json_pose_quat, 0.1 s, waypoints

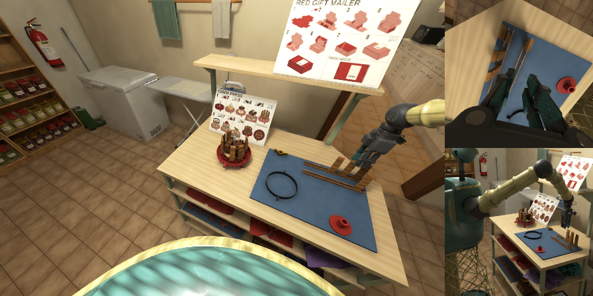R 759 -396 197, -1 0 -100, -100 2 1, 26. Base. Camera 127 27 712, 68 25 -69, 34 -94 0
{"arm": {"position": [0.759, -0.396, 0.197], "rotation": [0.001, 0.701, -0.713, -0.004], "gripper": 0.026}, "base": [0.000, 0.000, 0.000]}

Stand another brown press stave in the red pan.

{"arm": {"position": [0.754, -0.469, 0.171], "rotation": [0.003, 0.667, -0.745, -0.004]}, "base": [0.000, 0.000, -0.001]}
